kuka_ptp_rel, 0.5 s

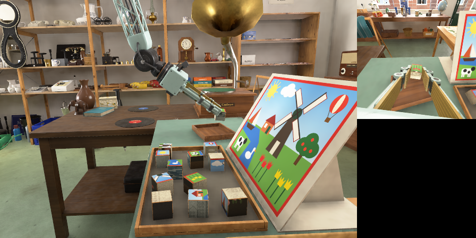R joints -27 50 113 38 -39 -5, 932 315 121, 80 -3 -60, -12 -99 -11, 39. Torso joints 152. Camera 760 -625 307, 2 97 -24, 100 -3 -3

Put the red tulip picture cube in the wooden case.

PTP_REL {A1 0.82, A2 3.28, A3 0.05, A4 -15.58, A5 -5.66, A6 -1.44}
GRIP(29.5)
